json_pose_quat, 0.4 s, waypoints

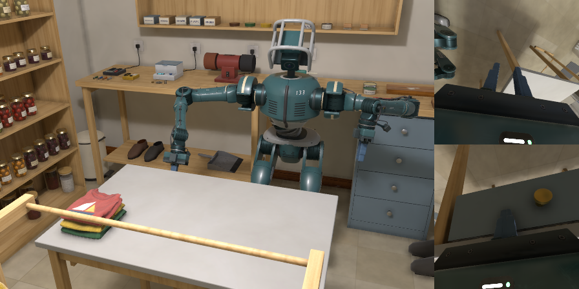R 498 -449 747, 56 0 -83, 0 100 -1, 0. L 409 350 923, 26 -8 -96, 95 19 25, 29. Base. Camera 1990 285 1661, -86 -30 -41, -32 95 -2
{"right": {"position": [0.498, -0.449, 0.747], "rotation": [0.292, -0.003, 0.956, -0.002], "gripper": 0.000}, "left": {"position": [0.409, 0.350, 0.923], "rotation": [0.129, 0.635, 0.760, 0.054], "gripper": 0.029}, "base": [0.000, 0.000, 0.000]}

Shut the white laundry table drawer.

{"right": {"position": [0.511, -0.448, 0.748], "rotation": [0.301, -0.005, 0.954, -0.001]}, "left": {"position": [0.410, 0.350, 0.923], "rotation": [0.128, 0.635, 0.760, 0.054]}}
